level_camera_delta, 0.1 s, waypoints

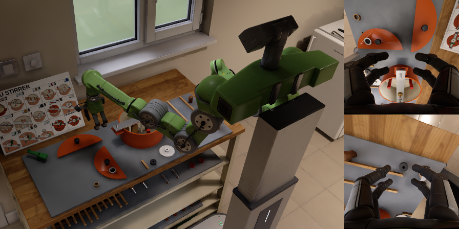R 303 1266 1555, 0 100 0, 78 0 -62, 44, tips 18 -30 147, 18 30 146, -18 30 146, -18 -30 147. L -276 1165 1256, 0 100 0, -57 0 82, 51, tips 18 34 133, 18 -34 133, -18 -35 134, -18 34 133. Base. Camera 1367, 4 65 76, 100 -7 0

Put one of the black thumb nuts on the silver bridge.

R512535505500490499499m500500500r500500500 L499501500500500500501t500500501i500499500m500499500r500501500 B500500500
